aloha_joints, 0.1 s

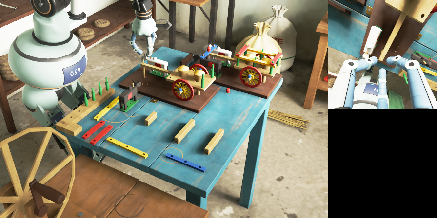R joints -8 11 123 5 38 101, 360 71 141, -2 7 -100, -11 -99 -7, 25, tips 0 -21 145, 17 10 144, -18 11 145. Torso joints 224. Base. Camera 1123 -1082 849, -41 70 -58, 86 51 -1
[-0.140, 0.184, 2.141, 0.079, 0.658, 1.755, 0.18, 0.000, -0.021, 0.145, 0.017, 0.010, 0.144, -0.018, 0.011, 0.145, 0.224, 0.000, 0.000, 0.000]

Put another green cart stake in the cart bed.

[-0.040, 0.122, 2.239, 0.066, 0.622, 1.772, 0.00, 0.000, -0.007, 0.139, 0.001, 0.001, 0.136, -0.002, 0.001, 0.137, 0.224, 0.000, 0.000, 0.000]
